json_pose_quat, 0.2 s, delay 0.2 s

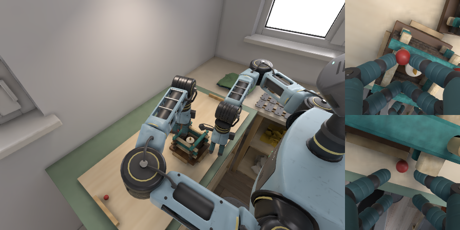R 307 -72 57, 0 0 -100, 32 -95 0, 26, tips 19 -21 131, 19 21 131, -19 20 131, -19 -20 131. L 443 9 150, 0 0 -100, 38 -92 0, 11, tips 19 14 130, 19 -14 131, -19 -7 128, -19 5 128. Base. Camera 174 390 681, 47 -56 -69, -77 -64 -1
{"right": {"position": [0.307, -0.072, 0.057], "rotation": [0.001, 0.987, 0.161, 0.000], "gripper": 0.026, "thumb": [0.019, -0.021, 0.131], "index": [0.019, 0.021, 0.131], "middle": [-0.019, 0.020, 0.131], "ring": [-0.019, -0.020, 0.131]}, "left": {"position": [0.443, 0.009, 0.150], "rotation": [0.001, 0.981, 0.195, -0.002], "gripper": 0.011, "thumb": [0.019, 0.014, 0.130], "index": [0.019, -0.014, 0.131], "middle": [-0.019, -0.007, 0.128], "ring": [-0.019, 0.005, 0.128]}, "base": [0.000, 0.000, 0.000]}

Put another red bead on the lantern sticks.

{"right": {"position": [0.307, -0.071, 0.033], "rotation": [0.000, 0.987, 0.161, 0.001], "gripper": 0.027, "thumb": [0.019, -0.022, 0.132], "index": [0.019, 0.022, 0.131], "middle": [-0.019, 0.021, 0.131]}, "left": {"position": [0.444, 0.009, 0.134], "rotation": [0.001, 0.981, 0.195, -0.001], "gripper": 0.000, "thumb": [0.019, 0.005, 0.127], "index": [0.019, 0.001, 0.125], "middle": [-0.019, -0.003, 0.126], "ring": [-0.019, 0.000, 0.125]}}
